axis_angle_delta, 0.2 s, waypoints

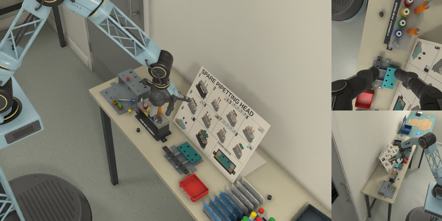R 605 -337 192, 5 0 -100, 97 23 5, 28, tips 0 -27 176, 30 124 157, 0 25 178, -30 125 157. Base. Camera -87 -1351 1509, 39 57 -72, 82 -57 0

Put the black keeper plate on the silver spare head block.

position: -0.6 -5.8 -0.1; rotation: -0.02 0.03 -1.00 6.5; thumb: 0.0 0.0 0.0; middle: 0.0 -0.1 0.0
base: 0.0 0.0 0.0
